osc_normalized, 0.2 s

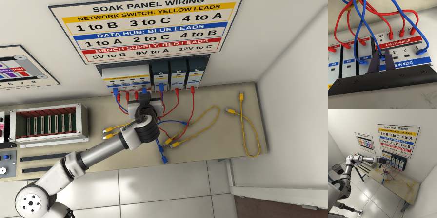R 804 -178 191, 67 -10 -73, 14 99 0, 15. Base. Camera 491 -165 1189, 24 -6 -97, -25 -97 0

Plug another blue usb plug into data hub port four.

[0.015, -0.004, 0.002, 0.001, 0.004, 0.000, 1.00, 0.000, 0.000, 0.000]
